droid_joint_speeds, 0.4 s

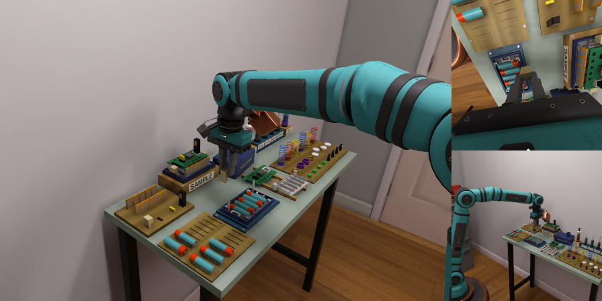R joints 13 10 93 0 76 69, 744 -152 904, 0 1 -100, 99 15 0, 19. Camera 201 407 1348, 63 -64 -45, -69 -72 6

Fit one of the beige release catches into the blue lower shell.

[0.30, 0.00, 0.05, 0.00, -0.05, -0.31, 0.85]
